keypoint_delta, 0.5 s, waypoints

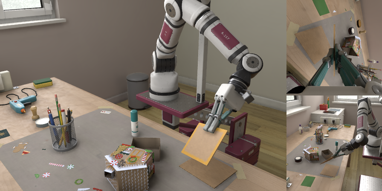R 203 415 731, -58 67 -47, -71 -69 -12, 2. Camera 546, -1 37 93, 100 4 0

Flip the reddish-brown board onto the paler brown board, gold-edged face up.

R499512486501504509513510499
